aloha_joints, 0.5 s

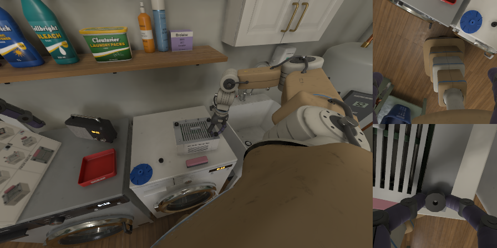R joints 105 80 -120 108 -74 -3 -130, 282 -500 129, 1 0 -100, -39 -92 -1, 19, tips 0 -18 146, 0 18 146. L joints 156 -10 -148 73 -29 80 -85, 398 95 486, 0 0 -100, 0 -100 0, 126, tips 0 75 146, 0 -74 147. Torso joints 624. Base. Head -45 44. Camera 73 -62 647, 51 -51 -70, -71 -71 0
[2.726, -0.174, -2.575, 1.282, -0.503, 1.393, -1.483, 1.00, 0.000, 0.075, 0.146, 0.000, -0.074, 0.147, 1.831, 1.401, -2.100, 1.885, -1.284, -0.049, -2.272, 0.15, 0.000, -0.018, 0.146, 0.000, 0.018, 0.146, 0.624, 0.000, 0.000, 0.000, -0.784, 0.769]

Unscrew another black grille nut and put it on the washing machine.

[2.726, -0.174, -2.575, 1.282, -0.504, 1.394, -1.483, 1.00, 0.000, 0.075, 0.146, 0.000, -0.074, 0.147, 1.919, 1.397, -2.184, 1.896, -1.286, -0.036, -2.682, 0.04, 0.000, -0.007, 0.142, 0.000, 0.004, 0.140, 0.624, 0.000, 0.000, 0.000, -0.783, 0.768]
